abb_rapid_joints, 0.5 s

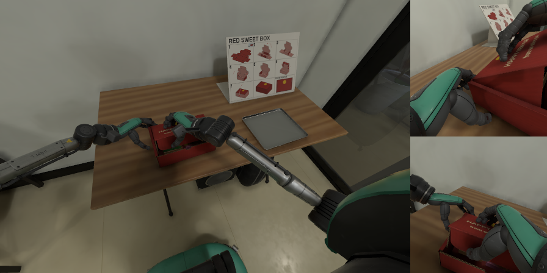R joints 20 31 -29 117 22 -51 45, 522 -57 809, 20 47 -86, 97 6 25, 63, tips 14 7 125, 21 83 126, 5 89 125, -12 91 121, -28 88 109. L joints 72 34 -90 72 -47 20 144, 590 10 738, -9 -54 -84, -79 55 -27, 71, tips 15 -4 125, 21 -90 125, 4 -89 126, -13 -90 122, -27 -90 109. Torso joints 203. Base. Head -20 41. Camera 152 -28 1246, 58 -25 -77, -33 -94 6
T_ROB_R: MoveAbsJ [19.9,31.4,-29.3,117.4,22.1,-50.5,44.8], vmax, fine, tool0;
T_ROB_R: g_MoveTo 63.3;
T_ROB_R: Set_thumb [14.0,7.4,124.8];
T_ROB_R: Set_index [21.3,82.6,125.6];
T_ROB_R: Set_middle [4.9,88.9,125.0];
T_ROB_R: Set_ring [-11.6,91.2,121.2];
T_ROB_R: Set_little [-27.6,88.3,109.0];
T_ROB_L: MoveAbsJ [72.2,33.9,-90.3,71.7,-47.4,20.2,143.7], vmax, fine, tool0;
T_ROB_L: g_MoveTo 70.6;
T_ROB_L: Set_thumb [14.9,-4.1,124.5];
T_ROB_L: Set_index [20.6,-90.1,125.2];
T_ROB_L: Set_middle [3.8,-89.2,125.5];
T_ROB_L: Set_ring [-12.6,-90.0,121.9];
T_ROB_L: Set_little [-27.3,-90.2,108.8];
Set_torso [203.4];
Set_base [0.0,0.0,0.0];
Set_head [-19.6,41.4];

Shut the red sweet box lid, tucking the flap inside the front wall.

T_ROB_R: MoveAbsJ [24.6,30.8,-29.9,115.0,31.5,-62.4,45.7], vmax, fine, tool0;
T_ROB_R: g_MoveTo 67.5;
T_ROB_R: Set_thumb [15.0,5.3,124.8];
T_ROB_R: Set_index [21.3,87.6,125.6];
T_ROB_R: Set_middle [3.9,87.9,126.0];
T_ROB_R: Set_ring [-12.8,87.5,121.2];
T_ROB_R: Set_little [-27.4,90.1,109.0];
T_ROB_L: MoveAbsJ [72.4,34.1,-90.5,72.1,-47.5,20.1,143.9], vmax, fine, tool0;
T_ROB_L: g_MoveTo 67.4;
T_ROB_L: Set_thumb [14.9,-4.2,124.6];
T_ROB_L: Set_index [22.0,-83.3,125.7];
T_ROB_L: Set_middle [3.8,-89.4,125.6];
T_ROB_L: Set_ring [-12.6,-89.9,121.9];
T_ROB_L: Set_little [-27.8,-92.0,108.8];
